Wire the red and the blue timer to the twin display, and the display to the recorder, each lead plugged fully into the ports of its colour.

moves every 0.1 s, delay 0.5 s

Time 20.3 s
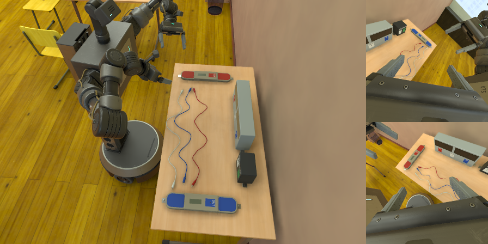C554 R475697460549573548567504426110e437667369 L487695507512550414409470470110e489672628

hold
R500498500 L500498500
R500495500e500495500 L500495500e500495500
R500489500e500489500 L500489500e500489500
R500484500e500483500 L500484500e500483500
R499479500e500479500 L499479500e500479500
R499474500e500476500 L499474500e500476500
R500471500e499474501 L500471500e499474500
R500473500e499475501 L500473500e499476500
R500476500e500477500 L500476500e500477500
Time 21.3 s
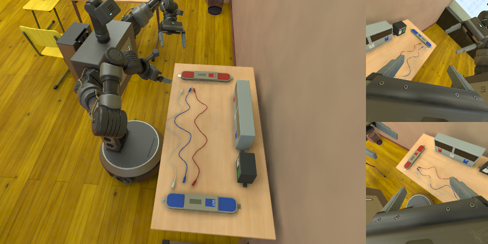C554 R475695460549573548567504426110e437665369 L487693507512550414409470470110e489670628

R500478500e500478500 L500478500e500478500
R500479500e500478500 L500479500e500478500
R500478500e500478500 L500478500e500478500
R500478500e500478500 L500478500e500478500
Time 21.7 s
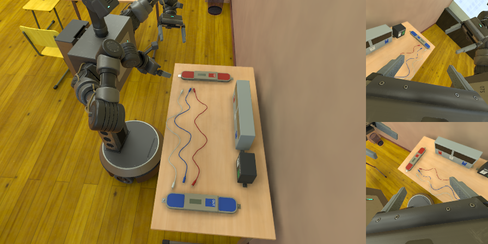C554 R475686460549573548567504426110e437656369 L487684507512550414409470470110e488661628

R500478500e500478500 L500478500e500478500
R500479500e500479500 L500479500e500479500
R500480500e500479500 L500480500e500479500
R500478500e500478500 L500478500e500478500
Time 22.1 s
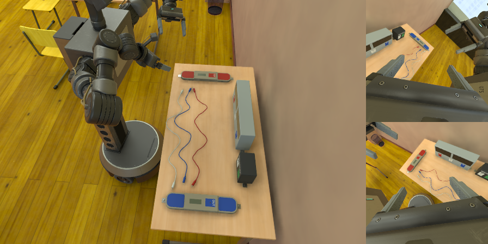C554 R475677460549573548567504426110e436647369 L487675507512550414409470470110e488652628

R499477500e500477500 L499477500e500477500
R499476500e500477500 L499476500e500477500
R500479500e501478500 L499478500e500478500
R500478500e501478500 L500478500e500478500
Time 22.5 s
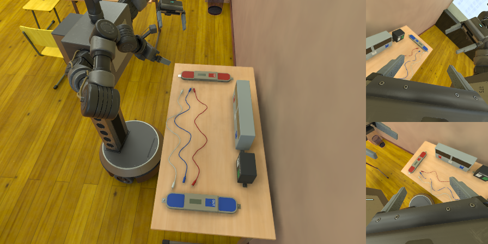C554 R475668460549573548567504426110e436639369 L487666507512550414409470470110e488644628

R500477500e500477500 L500477500e500478500
R500477500e500477500 L501477500e500478500
R500478500e500478500 L500478500e500478500
R500479500e500478500 L500479500e500478500
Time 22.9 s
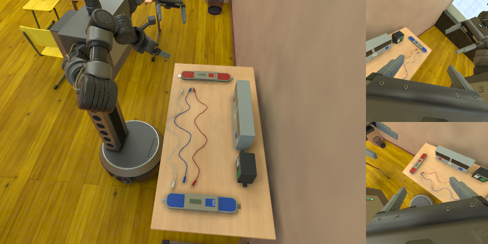C554 R475660460549573548567504426110e436630369 L487658507512550414409470470110e488635628

R500480500e500478500 L499480500e500479500
R500483500e501480499 L500483500e501480500
R500488500e501485499 L500488500e501485500
R500494500e500492499
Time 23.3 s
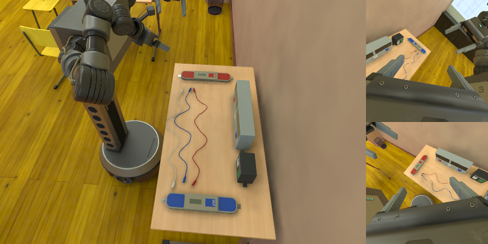C554 R475652460549573548567504426110e436621369 L487650507512550414409470470110e488626628

Re500498500
R500499500 L500499500
hold
hold
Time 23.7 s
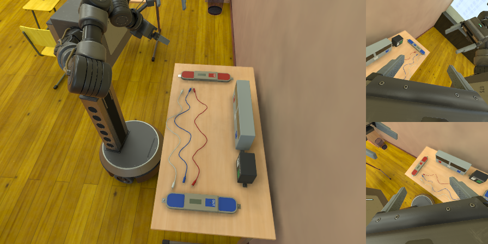C554 R475643460549573548567504426110e437613369 L487641507512550414409470470110e488618628

hold
B500500498
B500500488
B500500473
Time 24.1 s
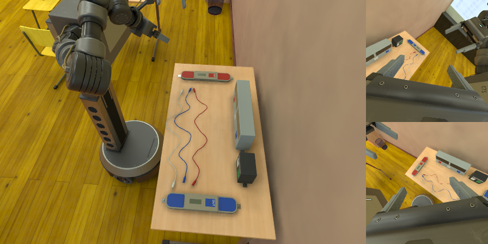C554 R475642460549573548567504426110e437611369 L487640507512550414409470470110e489616628

R499500498 B500500457
B500500445
L499500496 B500500434
B500500429
B500500426
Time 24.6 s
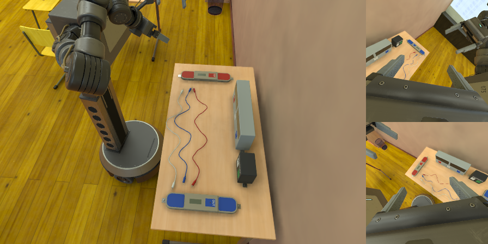C554 R475641460549573548567504426110e435611369 L487639507512550414409470470110e490616627

R499499501 B500500429
B500500435
B500500445
B500500456
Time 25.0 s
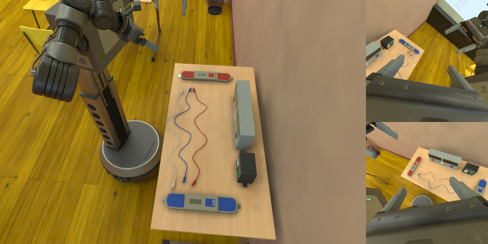C554 R466642447556573540554504416110e413611363 L486639491498550413406470485110e506616610

R501500501 B500500472
L501499502 B500500487
R502500502 L502499503 B506500498
B518500501
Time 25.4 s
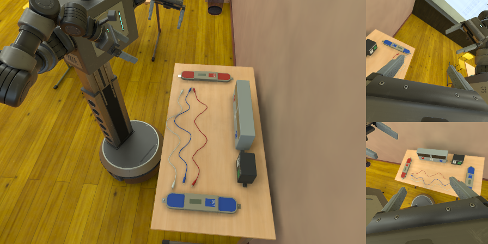C554 R450641432563573527535504407110e382611361 L479639471480550416405470505110e525616583

L503501500 B532500500
B544500500
R507503492 B554500499
B561500499
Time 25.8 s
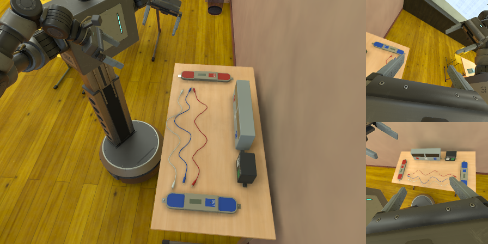C554 R442642426565573521526504404110e368611363 L475639463472550418406470514110e531616570

B564500499
L499499502 B564500499
B559500499
B552500499
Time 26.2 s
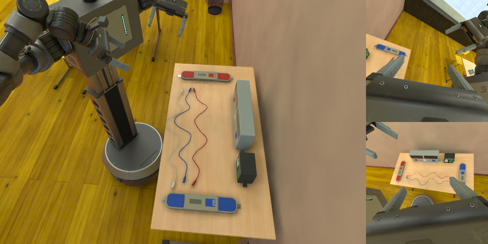C554 R451641421565573521526504404110e377611355 L483639457472549418405470514110e540616563

B543500499
B531500499
B517500499
B505500502
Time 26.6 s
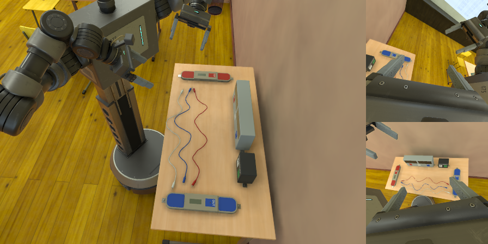C554 R472642401565573521526505404110e397611338 L505640438472550418406470514110e560616545

B499500510
B499500523
Le497495504 B500500535
B500500546
